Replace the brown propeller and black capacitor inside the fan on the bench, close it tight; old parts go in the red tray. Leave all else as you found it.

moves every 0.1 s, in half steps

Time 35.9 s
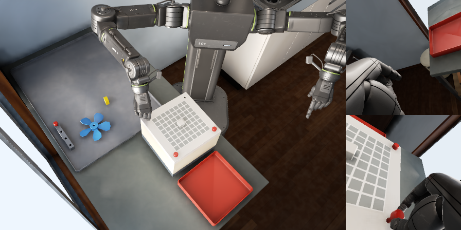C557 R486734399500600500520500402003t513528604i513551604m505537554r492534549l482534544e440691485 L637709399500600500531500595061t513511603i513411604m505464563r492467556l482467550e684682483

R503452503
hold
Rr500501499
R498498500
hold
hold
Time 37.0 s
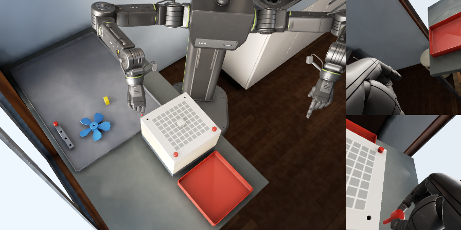C557 R479723399500600500514500401004t513527604i513552605m505537553r492536547l482535543e439689487 L637709399500600500531500595061t513511603i513411604m505464563r492467556l482467550e684682483

R374508505500540502500t502514495i503486495e484514539
R371524503500542502500t502513496i502487496
R367536504500544502500t501512496
R366546505500544502500
R364550505500544502500i502488496
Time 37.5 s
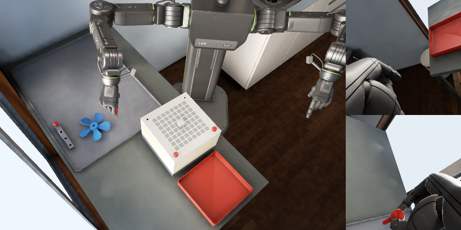C557 R454727399500600501485501401005t513527604i513552605m505537553r492536547l482535543e437693494 L637709399500600500531500595061t513511603i513411604m505464563r492467556l482467550e684682483

R362552505499544502500t501511497
R362552505499546502500
R360552506499546502500
R360552506500546502500
R360552506500544502500e504502483
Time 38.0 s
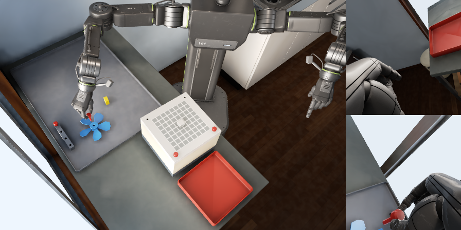C557 R426737400500600501456501410005t513527604i513552605m505537553r492536547l482535543e435698496 L637709399500600500531500595061t513511603i513411604m505464563r492467556l482467550e684682483

R362550505500544502500e507500476
R361548503499544502500e510498465
R366550505499544502500e514502454
R382558503499538502500e516510445
R404568504499530502500e516516447
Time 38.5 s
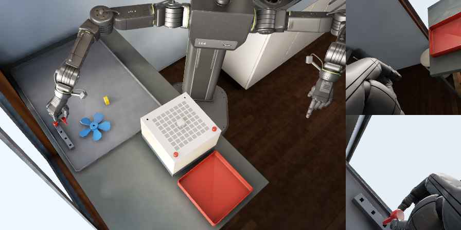C557 R399748401501600501432501427005t513527604i513552605m505537553r492536547l482535543e437698490 L637709399500600500531500595061t513511603i513411604m505464563r492467556l482467550e684682483

R439572502499520502500
R469570501
R490550500
hold
hold
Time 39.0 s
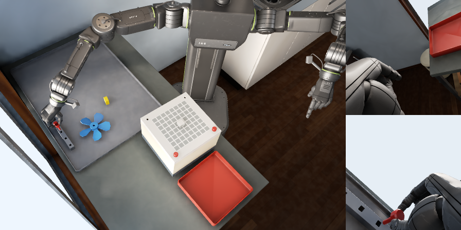C557 R391760401500600500426500433005t513527604i513552605m505537553r492536547l482535543e439702484 L637709399500600500531500595061t513511603i513411604m505464563r492467556l482467550e684682483

hold
hold
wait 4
R503498503
hold
hold
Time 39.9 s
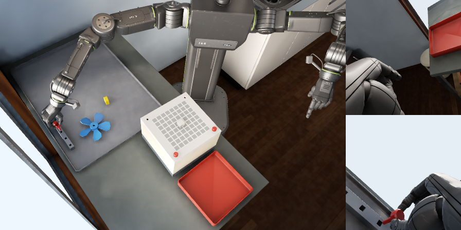C557 R391760401500600500426500433005t513527604i513552605m505537553r492536547l482535543e439702484 L637709399500600500531500595061t513511603i513411604m505464563r492467556l482467550e684682483

hold
R506504499
R508512498
R506514499
R502514500
R498510500
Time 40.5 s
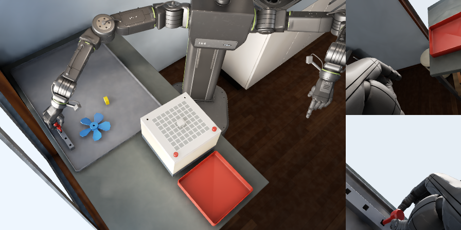C557 R392762400500600500426500433005t513527604i513552605m505537553r492536547l482535543e439702484 L637709399500600500531500595061t513511603i513411604m505464563r492467556l482467550e684682483

R496510501
R498512500
R500516502
hold
hold
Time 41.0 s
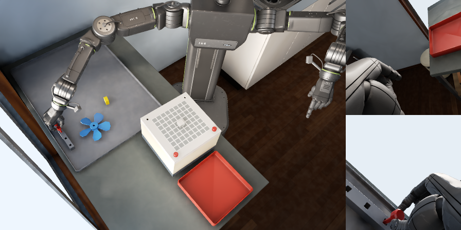C557 R392765400500600500426500433005t513527604i513552605m505537553r492536547l482535543e440704483 L637709399500600500531500595061t513511603i513411604m505464563r492467556l482467550e684682483

hold
hold
R500512502t500508497i501491497
R500524502t500503499i500497499
R500524502t500499500i500501500
